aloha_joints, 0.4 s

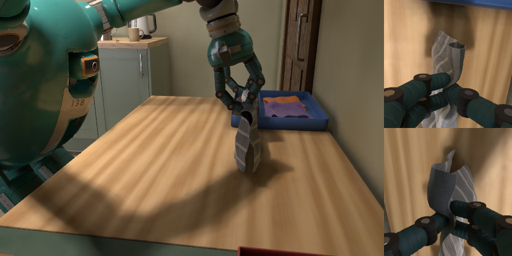R joints 141 66 -113 101 98 -61 -120, 596 -181 145, 30 1 -95, -95 -1 -30, 0, tips 0 -7 142, 12 9 145, -12 7 144. L joints 133 36 -93 82 92 -75 -105, 595 -22 145, 30 1 -95, 95 1 30, 0, tips 0 5 142, 12 -6 145, -12 -6 144. Torso joints 371. Base. Camera 605 -845 318, -17 93 -32, 98 18 -1
[2.314, 0.634, -1.621, 1.428, 1.614, -1.310, -1.838, 0.00, 0.000, 0.005, 0.142, 0.012, -0.006, 0.145, -0.012, -0.006, 0.144, 2.457, 1.152, -1.965, 1.755, 1.707, -1.063, -2.100, 0.00, 0.000, -0.007, 0.142, 0.012, 0.009, 0.145, -0.012, 0.007, 0.144, 0.371, 0.000, 0.000, 0.000]

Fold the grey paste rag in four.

[2.304, 0.643, -1.639, 1.502, 1.560, -1.284, -1.762, 0.00, 0.000, -0.018, 0.127, 0.012, 0.015, 0.134, -0.012, 0.014, 0.134, 2.443, 1.172, -1.981, 1.829, 1.629, -1.021, -2.023, 0.00, 0.000, 0.017, 0.127, 0.012, -0.012, 0.134, -0.012, -0.012, 0.134, 0.371, 0.000, 0.000, 0.000]
